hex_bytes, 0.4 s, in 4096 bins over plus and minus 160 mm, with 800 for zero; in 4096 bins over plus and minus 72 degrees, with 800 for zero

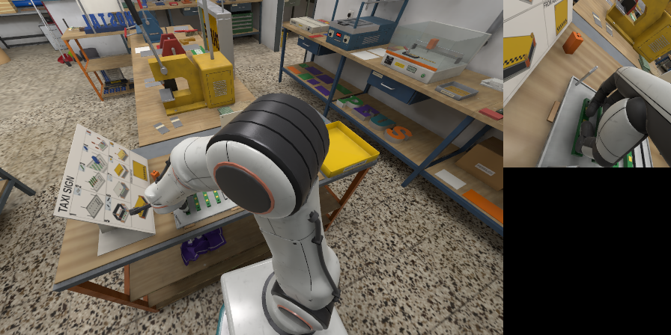R -268 691 423, 7 100 5, -28 -2 96, 0, tips 24 51 152, 26 83 152, 9 62 92, -14 58 82, -30 58 74. Base. Head -17 48. Camera 712, 0 75 66, 100 0 0

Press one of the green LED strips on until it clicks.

7E280D703800800800FFF8008008008008008008008187ED7F58157F87FA80C7FA800800800800800
